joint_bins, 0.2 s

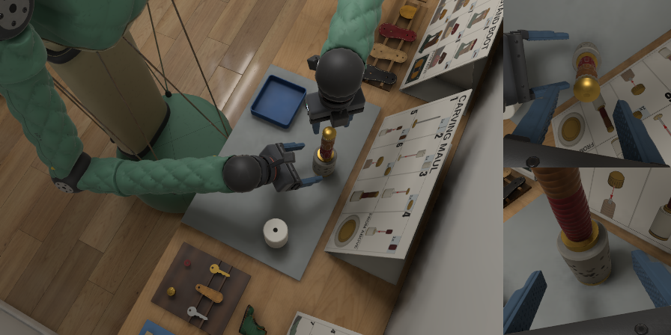R joints -2 16 -12 118 -135 64 -33, 660 -106 95, 52 63 -57, 78 -63 0, 89. L joints 75 23 -84 105 -104 93 -150, 691 -67 266, 0 0 -100, 77 64 0, 57. Torso joints 857. Camera 808 -527 1213, -23 29 -93, 89 45 -8

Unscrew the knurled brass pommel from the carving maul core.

130 125 125 122 126 125 126 199 125 128 125 126 125 125 125 112 128
